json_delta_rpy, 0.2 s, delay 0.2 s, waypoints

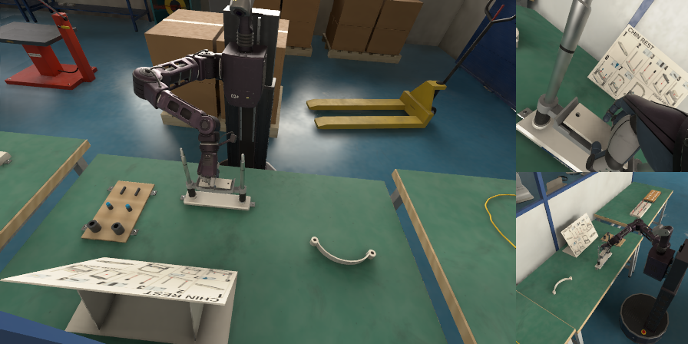R 548 -9 114, -1 10 -100, 100 6 0, 23, tips 13 15 91, 14 62 92, 6 38 52, -9 35 47, -18 34 43. Base. Camera 1049 179 741, -68 -6 -73, -15 99 6

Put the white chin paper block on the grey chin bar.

{"arm": {"position": {"x": 0.3, "y": 0.0, "z": -6.6}, "rotation": {"roll": -0.3, "pitch": 0.3, "yaw": 0.0}, "grip": 0.25, "thumb": {"thumb_x": 0.0, "thumb_y": 0.0, "thumb_z": 1.0}, "index": {"index_x": 0.0, "index_y": -1.0, "index_z": 0.0}, "middle": {"middle_x": 0.0, "middle_y": 0.0, "middle_z": -0.1}, "ring": {"ring_x": 0.7, "ring_y": -0.6, "ring_z": 0.5}, "little": {"little_x": 0.4, "little_y": 0.0, "little_z": -0.1}}, "base": {"forward": 0.1, "left": -0.4, "turn_left": 0.0}}
